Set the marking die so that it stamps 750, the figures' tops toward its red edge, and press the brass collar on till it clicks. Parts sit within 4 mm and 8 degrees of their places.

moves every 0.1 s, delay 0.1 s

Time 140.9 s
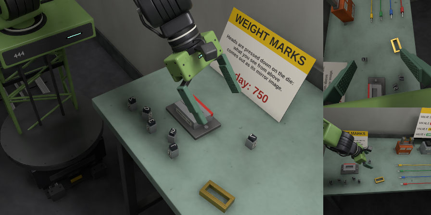C546 R530639387548580465431510428104e439512470

hold
B496500503
B485500511
B470500522
B458501531
B450502537
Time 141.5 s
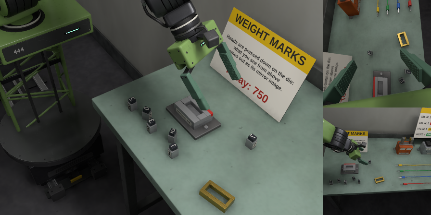C546 R533639406550581468436510424104e437512484

B447503540
B448504539
B454505534
B465506526
B479504517
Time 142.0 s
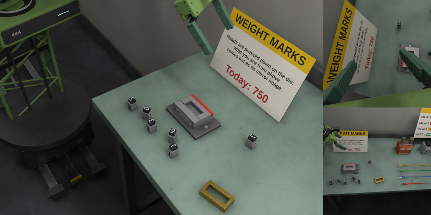C546 R537639454554580475446510416104e431511517

hold
hold
hold
hold
hold
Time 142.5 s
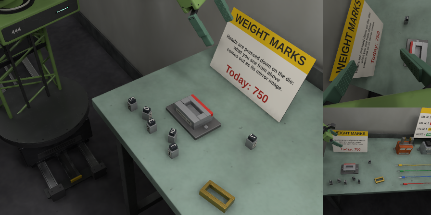C546 R538639457554580476447510416104e431511519

hold
R503504492500497501460
R506509484500494502460
R510515476500490502460
R511516473500486502460
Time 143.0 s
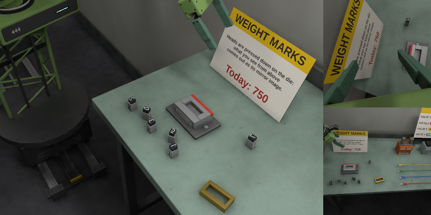C546 R541644449554582482458509410073e434516513

R512518470501484501463
R513518469500481500500
R513518469500478499500
R513519468500475497500
R515522464500471495500
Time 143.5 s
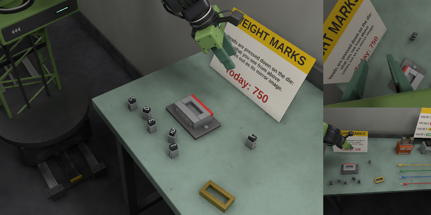C546 R547653434558582503492509401043e442531492

R516523462500469493500
R515522462500470492500
R514521464499472492500
R514521466499475492500
R514521467499478493500
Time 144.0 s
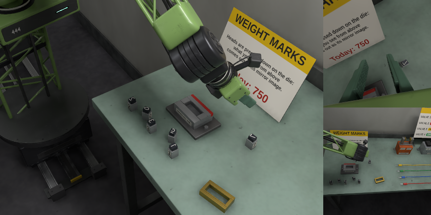C546 R556665414557574534547505412043e451561466

R511521470499482494500
R510521476500486495500
R507518485500491497500
R503514493500496498500
R501507498500499499500
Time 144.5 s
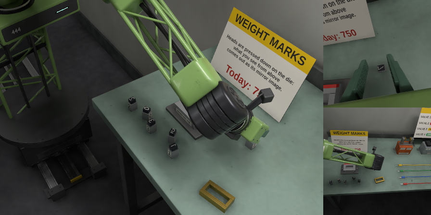C546 R560675403553571547566500425043e456584453

hold
hold
hold
R500508500500501500500
R500516500500501500491
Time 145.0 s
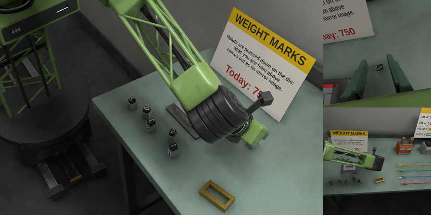C546 R560678403553571546566500424043e456585452

R500519500500501500500
R500518500
R500513501
R500508500500500500466
hold
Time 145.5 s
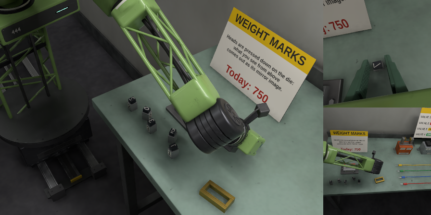C546 R560685403554571546565500424022e458589451

hold
hold
R500499500500501500500
R500491500499503500500
R499481501499506501500
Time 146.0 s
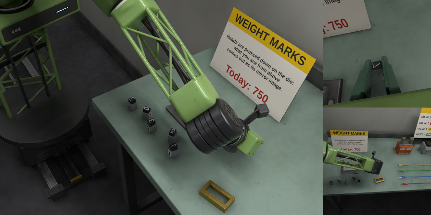C546 R560684403555571545563500423021e457587452

R495474503499515503500
R491474504499524505500
R486477506498529507500
R483486507498531508500
R481493509498532508500
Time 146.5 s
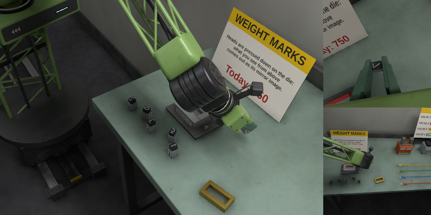C546 R553672405561578513518502402021e450560465

R480495509498533507500
R479497509498533506500
R479500508497532505500
R483501507497526503500
R489500505498517501500
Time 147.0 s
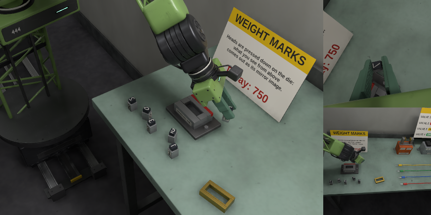C546 R544671409553582479466498406021e447542482

R491500504498512500500
R492501504498511499500
R492501504498511500500
R490501504498511500500
R484499507497517497500
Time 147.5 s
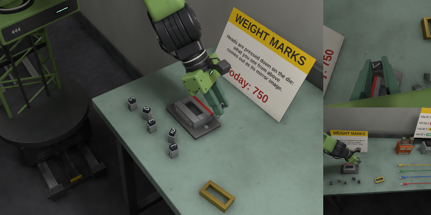C546 R539671411548580465446495416021e447538487

R476500511495525493500
R473502513495524492500
R474505513496519492500
R481507508497512495500
R491508506498506498500
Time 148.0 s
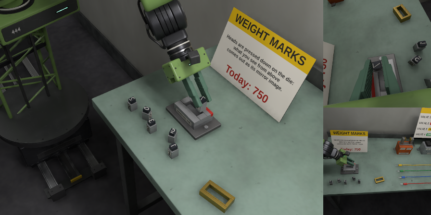C546 R526673417541571442419499442021e447533495

R496506502500503499500
R498502501
hold
hold
hold
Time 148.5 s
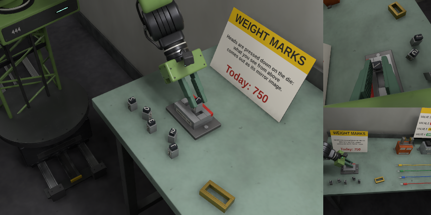C546 R525674417540571442418500443021e448534495

R501501500
R501503499
R501504499
R500504500
R500504500
R501505499
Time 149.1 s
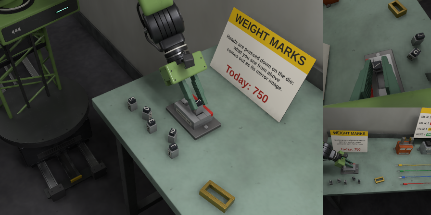C546 R526676417540571442418500443021e449535494

R501505499
R501505499
R500505499
R500505500
hold
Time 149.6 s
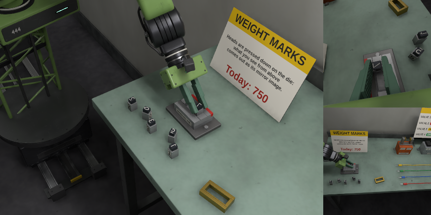C546 R526679417540571442418500443021e451537493

hold
R500501500
hold
R500501500500500500510
hold
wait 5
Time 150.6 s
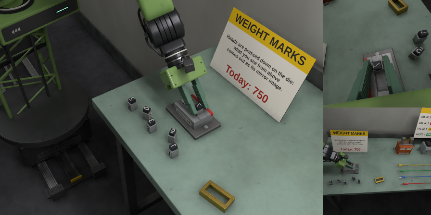C546 R526679417540571442418500443031e451538493

hold
R500499500
R500492500
R500483500
R496480497502498503500
R492483493504494506500
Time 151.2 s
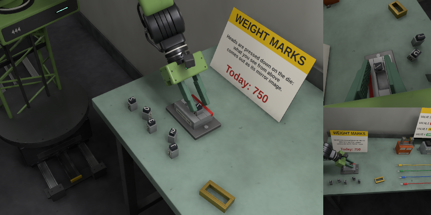C546 R525672416539573444419498441031e447534495

R491487491505493506500
R492493492505493505500
R493497493504494504500
R493497493504493503500
R492498492506490501500
